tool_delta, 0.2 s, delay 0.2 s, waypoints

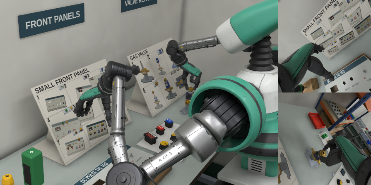R 272 660 1560, 0 100 0, 100 0 0, 10, tips 15 29 124, 16 63 125, 6 44 63, -10 42 56, -22 42 51. L -115 570 1060, 0 100 0, 78 0 -62, 96, tips 15 12 123, 21 -106 124, 4 -106 125, -13 -107 122, -28 -104 102. Base. Camera 779, 2 41 91, 100 -4 0

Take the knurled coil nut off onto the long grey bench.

R501500498500500444490t502519494i503481493m500500500r500499501l500500500 L500500500 B500500500
